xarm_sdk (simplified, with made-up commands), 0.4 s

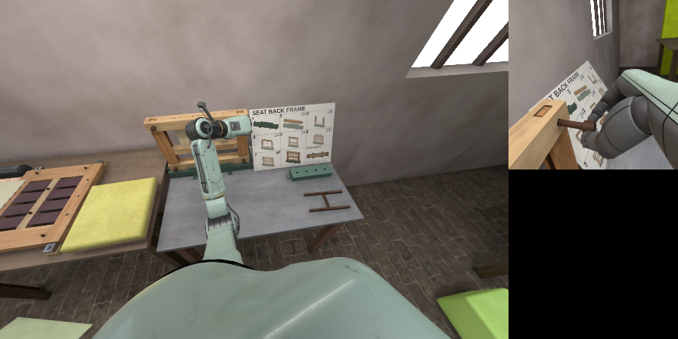R 622 -426 363, 51 -49 -71, -54 -82 18, 6, tips 20 39 148, 21 73 150, 8 54 76, -14 51 68. Base. Head -40 50. Camera 89 -50 833, 49 -41 -77, -64 -77 0
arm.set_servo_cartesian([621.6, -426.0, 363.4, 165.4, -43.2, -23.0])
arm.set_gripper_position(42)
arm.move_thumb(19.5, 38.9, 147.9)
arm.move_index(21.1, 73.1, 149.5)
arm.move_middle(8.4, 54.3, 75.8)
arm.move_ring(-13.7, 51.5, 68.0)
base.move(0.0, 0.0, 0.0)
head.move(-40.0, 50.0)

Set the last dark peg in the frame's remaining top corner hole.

arm.set_servo_cartesian([620.6, -425.6, 364.0, 165.8, -43.1, -23.4])
arm.set_gripper_position(43)
arm.move_thumb(19.1, 38.2, 147.9)
arm.move_index(21.1, 74.1, 149.5)
arm.move_middle(8.3, 54.4, 75.9)
arm.move_ring(-13.7, 51.5, 68.5)
base.move(0.2, 0.0, 0.0)
head.move(-39.9, 50.0)
